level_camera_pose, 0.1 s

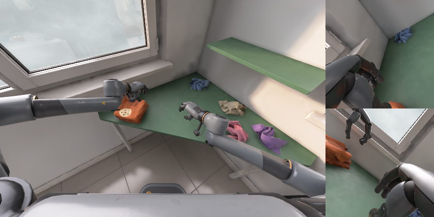R 125 517 390, -25 88 39, -44 -47 76, 31, tips 16 23 124, 26 70 125, 6 70 125, -15 71 121. L -125 470 487, 12 97 21, -50 24 -83, 42, tips 16 -18 123, 26 -76 125, 6 -76 124, -15 -76 121. Base. Head 0 50. Camera 1407, 0 77 64, 100 0 0
R531629347475588539456453576031t500500500i500500500m500500500r500500500 L469617372512597521450524417042t500500500i500500500m500500500r500500500 B500500500 E500500

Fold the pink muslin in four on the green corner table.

R539629344483591538466458584031r500499500 L471617370516596524445529421042i500499500
